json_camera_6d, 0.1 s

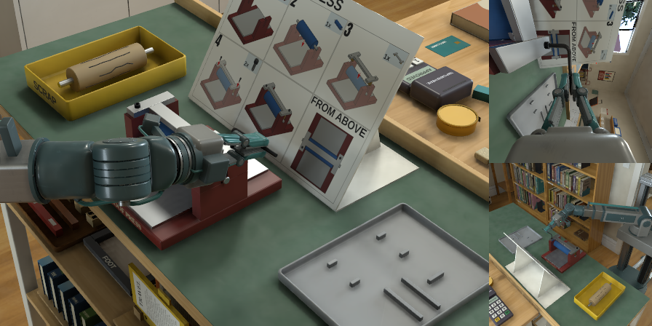R 15 -25 1144, 73 -14 67, 22 -88 -43, 4. Base. Camera 832, 0 -80 -60
{"arm": {"position": [0.015, -0.025, 1.144], "rotation": [-0.647, -0.460, 0.608, 0.222, -0.876, -0.428], "gripper": 0.004}, "base": [0.000, 0.000, 0.000]}

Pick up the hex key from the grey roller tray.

{"arm": {"position": [0.004, -0.021, 1.141], "rotation": [-0.492, -0.529, 0.691, 0.262, -0.847, -0.462], "gripper": 0.000}, "base": [0.000, 0.000, 0.000]}
